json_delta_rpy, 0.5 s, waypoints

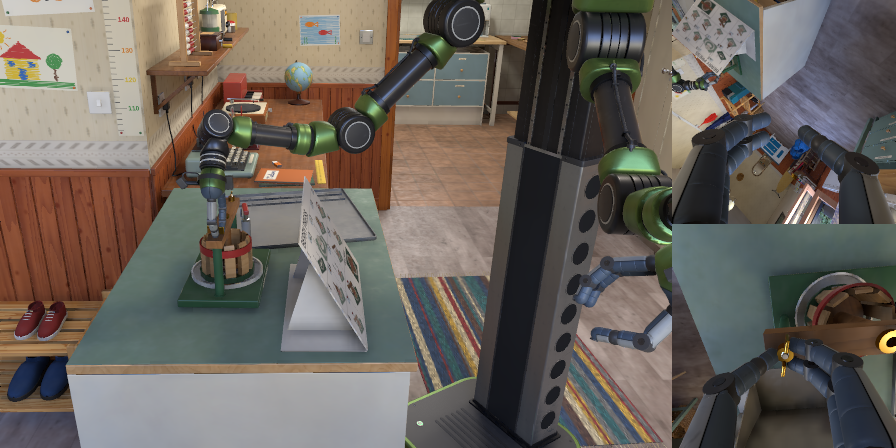R 734 -260 204, 0 0 -100, -51 -86 0, 8, tips 0 -14 146, 12 12 146, -12 10 146. L 568 629 392, 38 -66 -64, 30 75 -59, 30, tips 0 24 145, 12 -23 147, -12 -23 147. Base. Camera 1192 1013 790, -49 -78 -39, -85 52 2

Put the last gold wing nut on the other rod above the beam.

{"right": {"position": {"x": -0.3, "y": -0.9, "z": -2.2}, "rotation": {"roll": -0.1, "pitch": 0.0, "yaw": -16.8}, "grip": 0.00, "thumb": {"thumb_x": 0.0, "thumb_y": 7.0, "thumb_z": -3.0}, "index": {"index_x": 0.0, "index_y": -6.0, "index_z": -2.5}, "middle": {"middle_x": 0.0, "middle_y": -2.0, "middle_z": -1.5}}, "left": {"position": {"x": 0.7, "y": -0.2, "z": -0.2}, "thumb": {"thumb_x": 0.0, "thumb_y": 0.1, "thumb_z": 0.0}, "index": {"index_x": 0.0, "index_y": -0.5, "index_z": -0.1}, "middle": {"middle_x": 0.0, "middle_y": 0.3, "middle_z": -0.1}}, "base": {"forward": -0.1, "left": 0.0, "turn_left": 0.0}}
